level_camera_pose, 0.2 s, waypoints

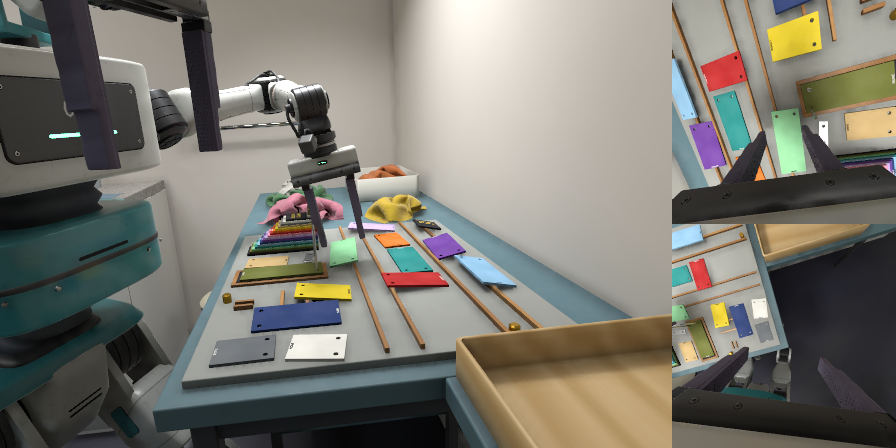R -160 17 386, 0 100 0, -32 0 -95, 128. L -3 230 777, 18 98 1, -98 18 1, 65. Base. Camera 294, -2 26 97, 100 7 0
R460504346500600500468500405128 L499558444518598501402518501065 B500500500

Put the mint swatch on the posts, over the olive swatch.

L499560444518598501402518501065
